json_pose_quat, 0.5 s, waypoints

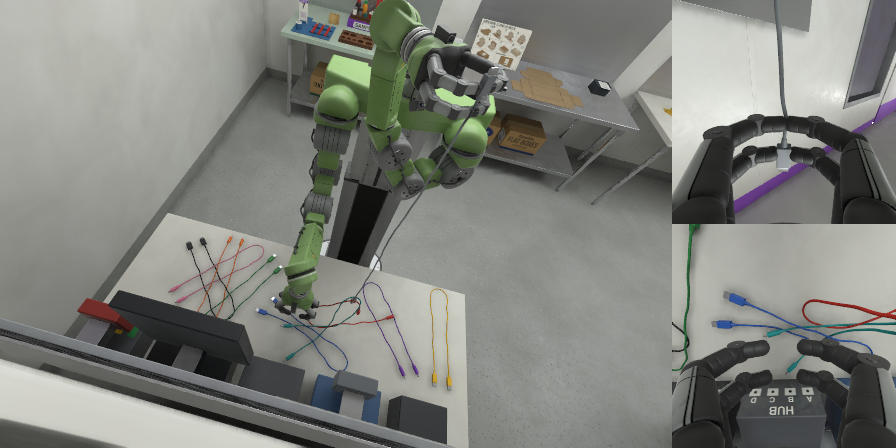R 556 -162 129, 5 0 -100, 0 100 0, 26, tips 18 -21 131, 18 21 131, -18 21 131, -18 -21 131. L 473 51 902, 82 57 4, -57 82 0, 0, tips 19 7 130, 18 -5 130, -18 -13 130, -18 14 130. Base. Camera 897 -90 1124, -59 -2 -81, -23 96 14
{"right": {"position": [0.556, -0.162, 0.129], "rotation": [0.027, 0.002, 1.000, 0.001], "gripper": 0.026, "thumb": [0.018, -0.021, 0.131], "index": [0.018, 0.021, 0.131], "middle": [-0.018, 0.021, 0.131], "ring": [-0.018, -0.021, 0.131]}, "left": {"position": [0.473, 0.051, 0.902], "rotation": [0.688, -0.207, 0.661, 0.216], "gripper": 0.000, "thumb": [0.019, 0.007, 0.130], "index": [0.018, -0.005, 0.130], "middle": [-0.018, -0.013, 0.130], "ring": [-0.018, 0.014, 0.130]}, "base": [0.000, 0.000, 0.000]}

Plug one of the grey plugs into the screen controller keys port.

{"right": {"rotation": [0.032, 0.000, 0.999, 0.002]}, "left": {"position": [0.472, 0.052, 0.902], "thumb": [0.018, -0.014, 0.111], "index": [0.018, 0.027, 0.098], "middle": [-0.018, 0.019, 0.101], "ring": [-0.018, -0.019, 0.102]}}
